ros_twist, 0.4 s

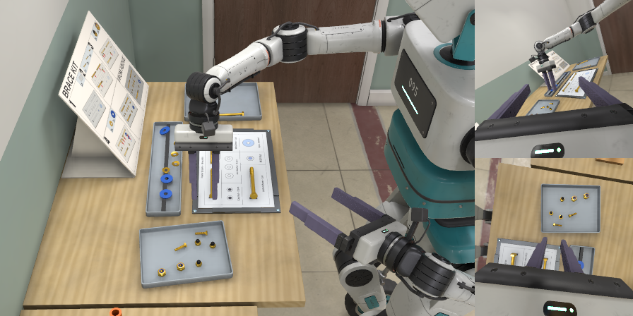R 585 -10 82, 2 30 -95, 100 -7 0, 36. L 364 163 214, 60 -80 -7, -77 -55 -33, 128. Camera 619 926 1017, -9 -75 -66, -100 10 2

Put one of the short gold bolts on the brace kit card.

right_twist: {linear: {x: 0.019, y: 0.081, z: -0.021}, angular: {x: 0.60, y: -0.05, z: -0.02}}
right_gripper: {position: 0.036}
left_twist: {linear: {x: 0.000, y: 0.000, z: 0.000}, angular: {x: 0.00, y: 0.00, z: 0.00}}
left_gripper: {position: 0.128}
